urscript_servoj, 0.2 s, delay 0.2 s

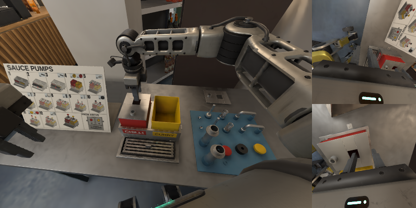R joints 91 19 -95 83 -88 85 -5, 484 -53 922, 0 0 -100, 93 -37 0, 44. L joints 116 62 -95 138 -68 93 -36, 281 200 1032, 0 0 -100, 92 -38 0, 22. Torso joints 397. Base. Head -17 49. Camera 115 -23 1267, 63 -19 -75, -29 -96 0
servoj([1.5914, 0.3327, -1.6638, 1.4426, -1.5403, 1.4911, -0.0816]) # right
rq_move(152) # right
servoj([2.0183, 1.0758, -1.6532, 2.4030, -1.1948, 1.6233, -0.6370]) # left
rq_move(204) # left
set_torso([0.397])
set_base([0.000, 0.000, 0.0000])
set_head([-0.2987, 0.8506])

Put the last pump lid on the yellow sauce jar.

servoj([1.6337, 0.4359, -1.6413, 1.4996, -1.5109, 1.5330, -0.0027]) # right
servoj([2.0187, 1.0736, -1.6532, 2.4024, -1.1943, 1.6232, -0.6356]) # left
set_base([0.000, 0.000, -0.0001])
